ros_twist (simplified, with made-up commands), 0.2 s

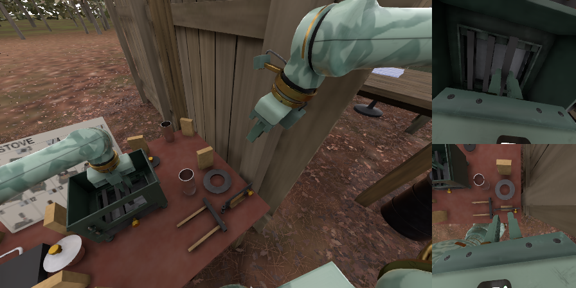R 408 -200 370, 30 16 -94, 48 -88 0, 18. L 525 202 137, 0 0 -100, 31 -95 0, 14. Base. Head -17 43. Camera 171 -24 598, 70 -22 -68, -30 -96 0

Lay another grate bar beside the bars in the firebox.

right_twist: {linear: {x: 0.000, y: 0.000, z: 0.000}, angular: {x: 0.00, y: 0.00, z: 0.00}}
right_gripper: {position: 0.018}
left_twist: {linear: {x: -0.002, y: -0.001, z: -0.010}, angular: {x: 0.00, y: 0.00, z: 0.00}}
left_gripper: {position: 0.000}
cmd_vel: {linear: {x: 0.000, y: 0.000}, angular: {z: 0.00}}
head: {pan: 0.00, tilt: 0.00}
